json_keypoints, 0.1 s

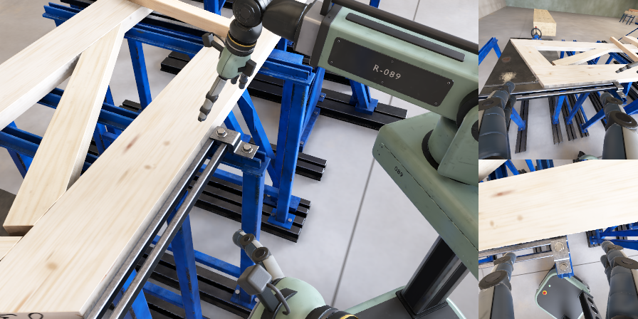R 383 -546 177, 20 -20 -96, -80 -60 -4, 126, tips 0 -75 145, 12 74 147, -12 75 146. L 586 -43 346, 45 -76 -48, -84 -54 5, 126, tips 0 75 145, 12 -74 147, -12 -74 147. Camera 634 165 782, -26 -63 -73, -93 37 1
{"right": {"points": [359.6, -521.9, 292.3, 441.2, -501.8, 179.8, 324.8, -590.0, 174.4], "thumb": [0.0, -75.4, 145.4], "index": [11.5, 74.0, 146.8], "middle": [-11.5, 74.6, 146.2]}, "left": {"points": [532.3, 47.6, 402.7, 524.7, -82.2, 349.6, 647.8, -4.0, 341.7], "thumb": [0.0, 75.2, 145.4], "index": [11.5, -74.1, 146.5], "middle": [-11.5, -74.1, 146.5]}}

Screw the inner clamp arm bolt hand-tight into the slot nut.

{"right": {"points": [363.7, -526.6, 306.4, 449.7, -511.4, 196.4, 333.5, -599.7, 190.4], "thumb": [0.0, -75.3, 145.5], "index": [11.5, 74.0, 146.9], "middle": [-11.5, 74.5, 146.3]}, "left": {"points": [532.3, 47.8, 402.7, 524.7, -82.1, 349.6, 647.8, -3.8, 341.6]}}
